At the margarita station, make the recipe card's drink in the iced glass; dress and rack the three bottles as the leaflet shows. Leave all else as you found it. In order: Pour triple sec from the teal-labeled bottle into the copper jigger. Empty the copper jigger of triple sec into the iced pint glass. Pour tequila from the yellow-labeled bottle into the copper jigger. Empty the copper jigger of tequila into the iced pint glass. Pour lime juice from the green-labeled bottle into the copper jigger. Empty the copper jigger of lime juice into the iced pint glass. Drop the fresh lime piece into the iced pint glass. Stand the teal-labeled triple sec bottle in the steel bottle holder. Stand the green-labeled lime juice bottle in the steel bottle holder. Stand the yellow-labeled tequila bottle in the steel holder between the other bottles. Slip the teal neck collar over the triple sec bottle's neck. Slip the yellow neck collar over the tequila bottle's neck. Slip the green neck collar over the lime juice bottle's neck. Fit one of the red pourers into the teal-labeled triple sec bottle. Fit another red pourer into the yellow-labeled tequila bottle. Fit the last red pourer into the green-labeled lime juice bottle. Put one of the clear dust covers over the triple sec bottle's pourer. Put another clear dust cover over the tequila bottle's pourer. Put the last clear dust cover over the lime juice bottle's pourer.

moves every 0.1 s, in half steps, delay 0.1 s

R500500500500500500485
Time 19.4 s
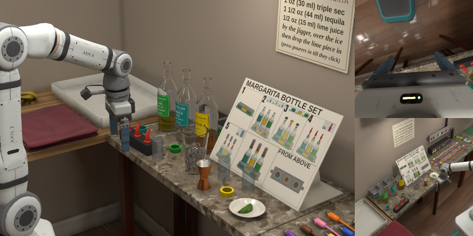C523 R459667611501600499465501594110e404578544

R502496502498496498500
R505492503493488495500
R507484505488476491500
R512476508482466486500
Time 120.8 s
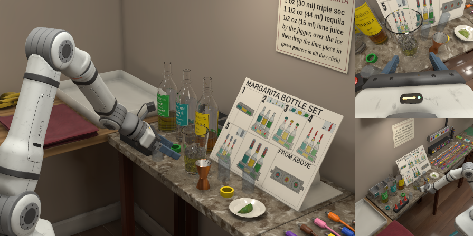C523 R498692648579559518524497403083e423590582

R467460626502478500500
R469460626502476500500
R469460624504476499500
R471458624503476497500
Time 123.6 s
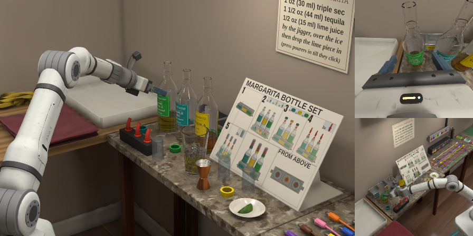C523 R482672733562550560570500428095e421613612

R542548542
R542536540
R540534540
R537530535
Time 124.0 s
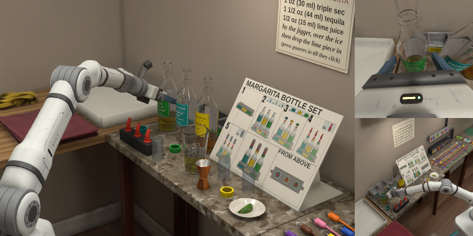C523 R491682742562550560570500428095e426626621

R529522526
R516510515
hold
hold
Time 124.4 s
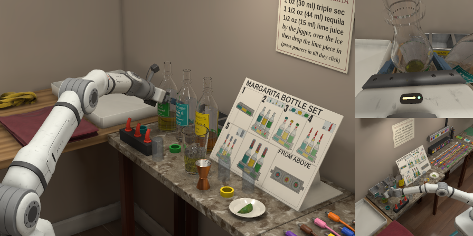C523 R495686746562550560570500428095e430637625

R500498498500500500460
R500498500500500500460
R500498500500500500460
R500500500500500500460
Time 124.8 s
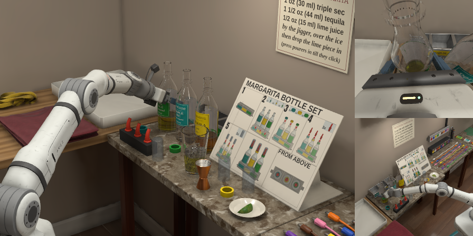C523 R496686747562550560570500428088e430637625

R500500498500500500460
R500500500500500500490
R500500500500500500490
R500500500500500500490
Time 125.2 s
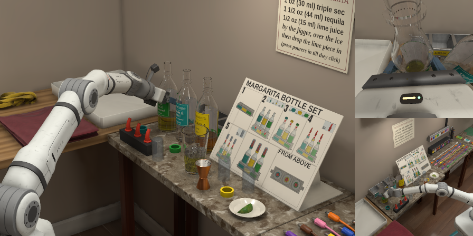C523 R495686747562550560570500428077e430637625

hold
hold
hold
hold
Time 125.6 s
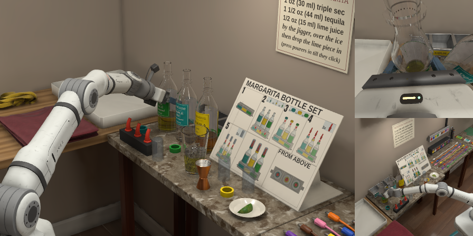C523 R495686747562550560570500428077e430638626

R500480500
R502458500505502503500
R508416498516510509500
R513384493530518514500
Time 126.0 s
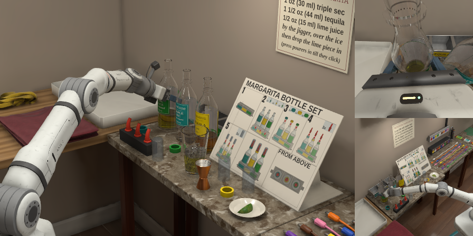C523 R496684747562550560569501428077e430637625

R518368490539526520500
R521370485542530523500
R526376478543532525500
R530386469541532528500
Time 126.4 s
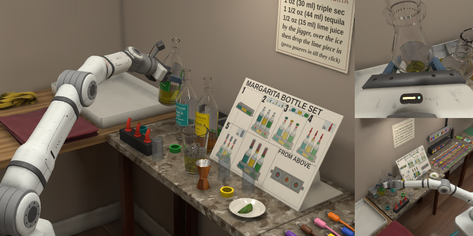C523 R500657744566543561552532421077e430630622

R535396457539534528500
R539408448537536528500
R544422441533540529500
R547432434532540532500
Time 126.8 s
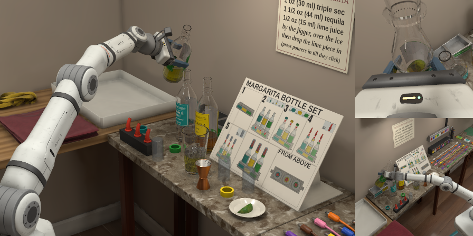C523 R507638735572541555523561424077e431625618

R551444427531542530500
R553456418529542530500
R554472414527544531500
R553480410526546531500
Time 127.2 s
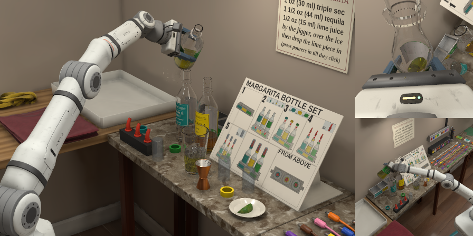C523 R518628720577548542487577437077e434621614

R551492407521546530500
R546500405519546529500
R544510404519548529500
R538516405519550529500
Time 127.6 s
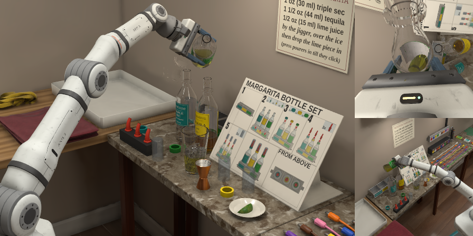C523 R528627701577559524453578459077e439619610

R534524404518552527500
R528528406516552525500
R524532406516552525500
R520536409516552525500
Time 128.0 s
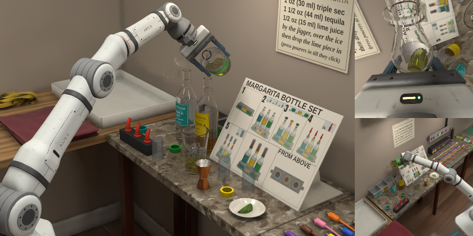C523 R535632684571570507432572486077e444617605

R517538410516552523500
R511538413513554522500
R508538416513554520500
R509542420514554515500
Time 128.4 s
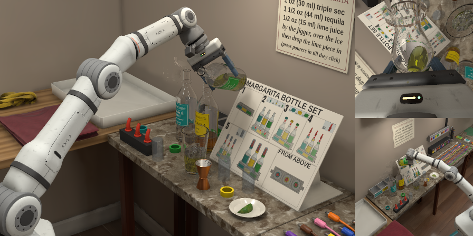C523 R538641664556582488422557526077e449616601

R507542423515556513500
R504540425515556513500
R503540430515556513500
R505540431514556509500
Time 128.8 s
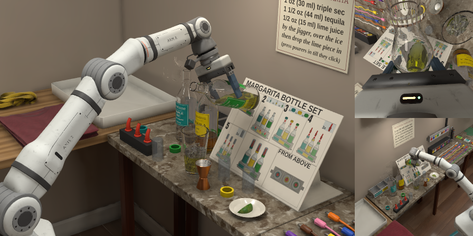C523 R540651648541589478434545560077e453614596

R505540433514556507500
R506542437516556507500
R507542439515558505500
R509540441515558503500
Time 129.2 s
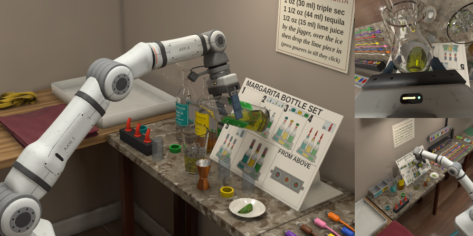C523 R541661635525593474461535586077e457613590

R510540444516556500500
R510540446516556498500
R513538448518556498500
R513536450518556496500
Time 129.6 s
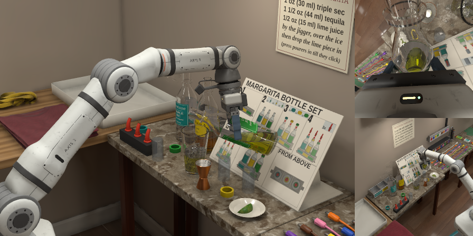C523 R543670623513596476499524597077e461612584

R513536450517556494500
R513536450517556494500
R516536451519556494500
R516534453519554492500
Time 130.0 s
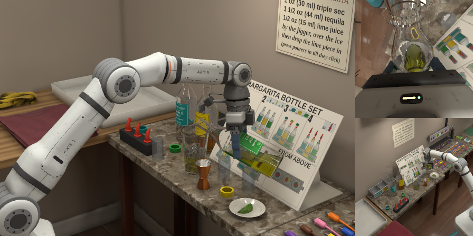C523 R546679614508599485538511592077e463609577

R515540458511546485500
R514548464499536480500
R515550474488520474500
R511542483479508472500
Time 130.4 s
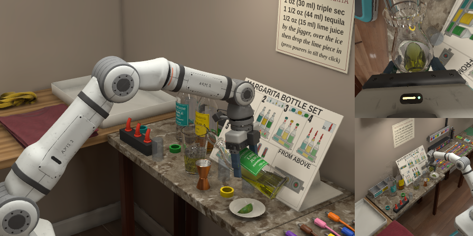C523 R550689605514598488565500576077e463607571

R506522492478500474500
R505504497481498478500
R503488497484498483500
R502484498487500487500
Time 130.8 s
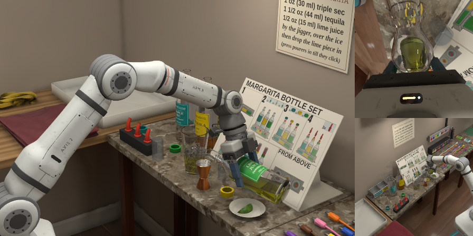C523 R552694603528593476566500576077e461606574

R500484498492500492500
hold
hold
R500496500
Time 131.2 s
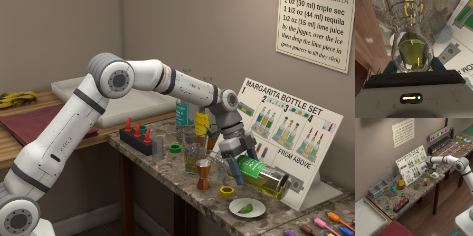C523 R552692603534589471565500576077e459605575

hold
hold
hold
hold
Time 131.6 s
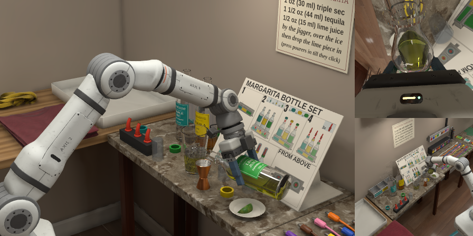C523 R552693603534589471565500576077e459606575

hold
hold
hold
hold
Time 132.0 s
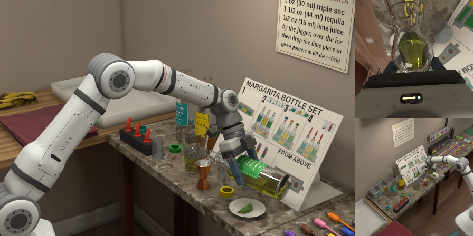C523 R552693603534589471565500576077e459606575

hold
hold
hold
hold
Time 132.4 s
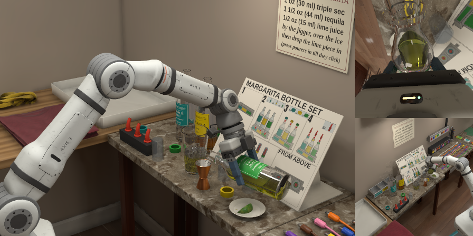C523 R552693603534589471565500576077e459606575

hold
hold
hold
hold
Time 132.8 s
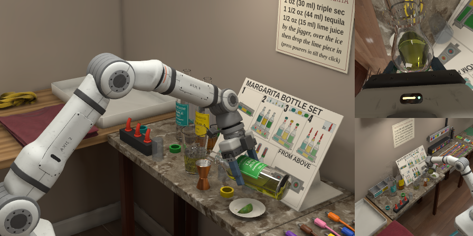C523 R552693603534589471565500576077e459606575

hold
hold
hold
hold
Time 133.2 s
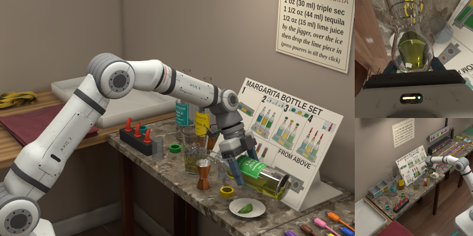C523 R552693603534589471565500576077e459606575

hold
hold
hold
hold
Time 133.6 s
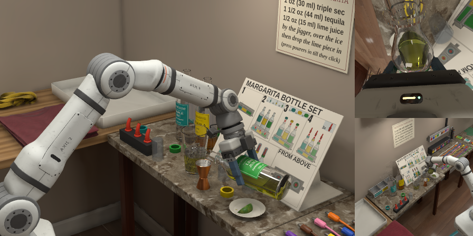C523 R552693603534589471565500576077e459606575

hold
hold
hold
hold
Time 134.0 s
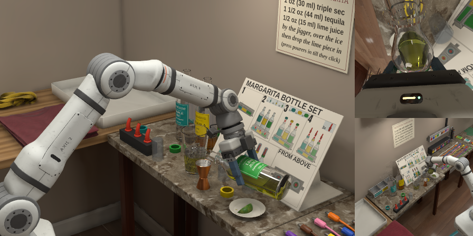C523 R552693603534589471565500576077e459606575

hold
hold
hold
hold
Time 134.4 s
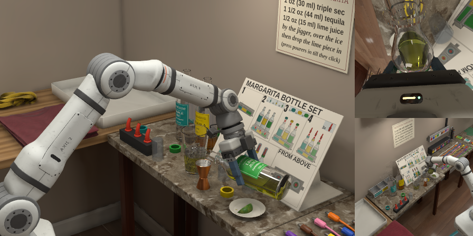C523 R552693603534589471565500576077e459606575

hold
hold
hold
hold
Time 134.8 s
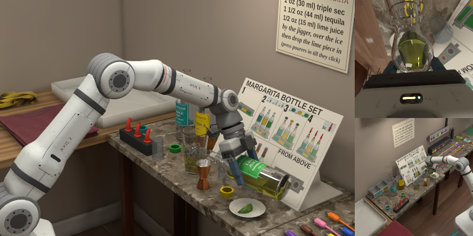C523 R552693603534589471565500576077e459606575

hold
hold
hold
hold
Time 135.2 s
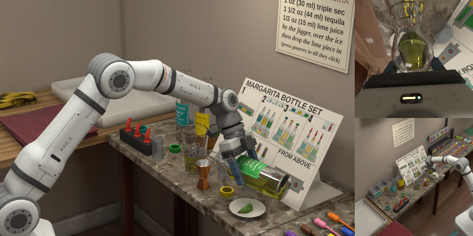C523 R552693603534589471565500576077e459606575

hold
hold
hold
hold
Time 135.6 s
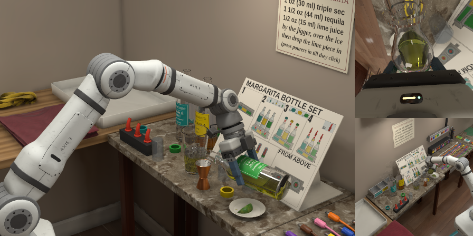C523 R552693603534589471565500576077e459606575

hold
hold
hold
R498492498497500495500
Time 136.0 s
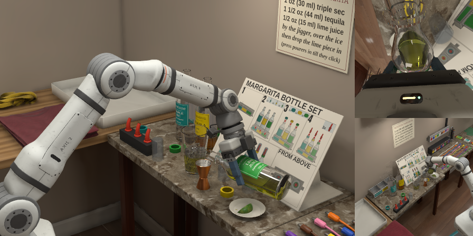C523 R552693603534589471565500576077e459606575

R498488498494500493500
R496488499494500493500
R496488499494500493500
R496488499494500493500
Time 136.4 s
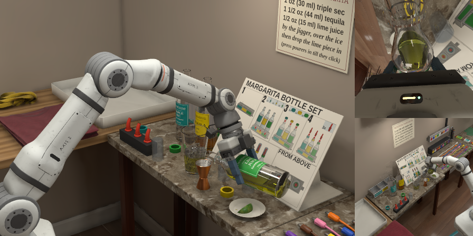C523 R552692603537587468565500576077e458605576

R496486501494500493500
R496488501495500495500
R498488498495500495500
hold
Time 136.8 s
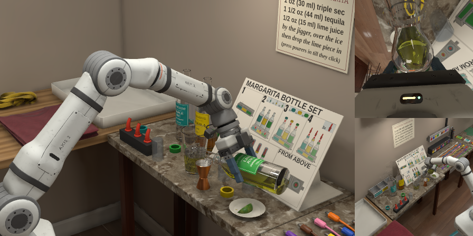C523 R551690603540585465565500576077e457604576

hold
hold
hold
R498494500
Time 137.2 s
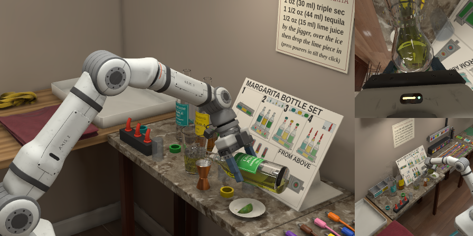C523 R551690603541584465565500576077e457604576

hold
hold
hold
hold
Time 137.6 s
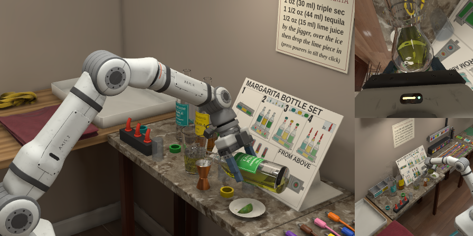C523 R551689603540584465565500576077e457604576

hold
hold
hold
R498494500
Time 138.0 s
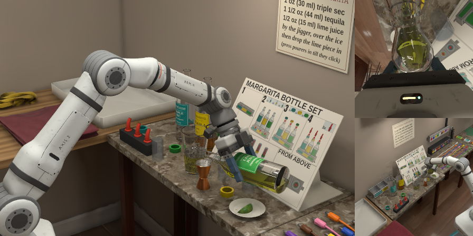C523 R551689603541584465565500576077e457604576

hold
hold
hold
hold
